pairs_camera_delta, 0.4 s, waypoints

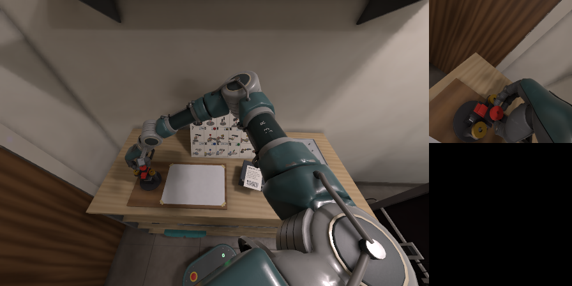R -315 102 631, 0 64 77, -100 0 0, 22, tips 9 29 123, 25 66 125, 6 67 125, -10 42 57, -22 40 52. Base. Head -29 50. Camera 696, 0 -64 -77

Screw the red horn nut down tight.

position x=+0 y=+0 z=-1 rotation rx=-0.4 ry=-11.4 rz=-13.7 grip=+8 thumb thumb_x=+5 thumb_y=-5 thumb_z=+1 index index_x=-2 index_y=+4 index_z=+0 middle middle_x=+1 middle_y=+3 middle_z=+0 ring ring_x=+0 ring_y=-1 ring_z=+6 little little_x=+1 little_y=-1 little_z=+5 | base forward=+0 left=+0 turn_left=+0.0 | head pan=+0.1 tilt=+0.0
